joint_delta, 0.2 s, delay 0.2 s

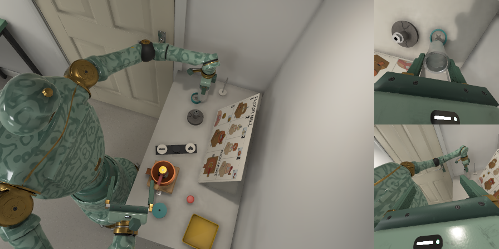R joints 48 38 -24 116 -74 80 -55, 373 -75 434, -23 97 -7, 96 21 -18, 110. L joints 58 59 -46 66 -148 113 146, 493 534 137, 0 1 -100, -6 100 1, 57. Torso joints 377. Base. Camera 535 -202 1260, -6 41 -91, 96 27 6

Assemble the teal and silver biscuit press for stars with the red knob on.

R499500500501500500500500 L489507506515502494510490 B500500500
